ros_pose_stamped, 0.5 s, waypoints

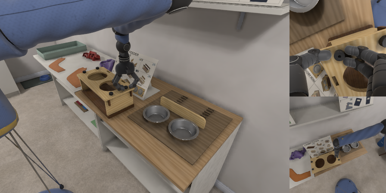R 710 -196 156, 1 0 -100, -80 60 -1, 27, tips 0 -26 158, 15 24 160, -15 24 160. Base. Camera 55 -794 685, 68 48 -56, 57 -82 0
pose: {position: {x: 0.7101, y: -0.1964, z: 0.1556}, orientation: {x: -0.447, y: 0.894, z: -0.001, w: 0.004}}
gripper: {position: 0.0269}
thumb: {thumb_x: 0.0000, thumb_y: -0.0255, thumb_z: 0.1585}
index: {index_x: 0.0152, index_y: 0.0240, index_z: 0.1596}
middle: {middle_x: -0.0152, middle_y: 0.0238, middle_z: 0.1600}
base: {forward: 0.0000, left: 0.0000, turn_left: 0.000}

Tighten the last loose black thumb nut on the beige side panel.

pose: {position: {x: 0.7107, y: -0.1932, z: 0.1559}, orientation: {x: -0.812, y: 0.583, z: -0.002, w: 0.002}}
gripper: {position: 0.0270}
index: {index_x: 0.0152, index_y: 0.0246, index_z: 0.1597}
middle: {middle_x: -0.0152, middle_y: 0.0236, middle_z: 0.1601}
